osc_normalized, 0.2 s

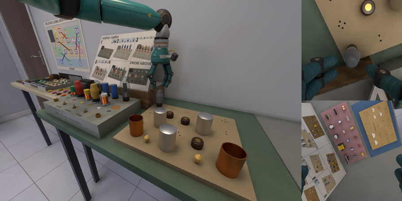R 297 -365 334, 0 1 -100, 0 100 1, 126, tips 0 -75 146, 12 74 147, -12 74 147. L 521 407 109, 1 1 -100, -100 10 -1, 42, tips 0 30 145, 12 -29 147, -12 -29 147. Base. Head 49 23. Camera 169 70 236, 61 69 -39, 75 -66 0

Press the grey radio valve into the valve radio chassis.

[0.000, 0.000, 0.000, 0.000, 0.000, 0.000, -1.00, 0.000, 0.000, 0.000, 0.000, 0.000, 0.000, 0.000, 0.000, 0.000, 0.000, 0.000, 0.000, 0.000, 0.000, 0.000, 0.33, 0.000, 0.000, 0.000, 0.000, 0.000, 0.000, 0.000, 0.000, 0.000, 0.000, 0.000, 0.000, 0.000, 0.000]
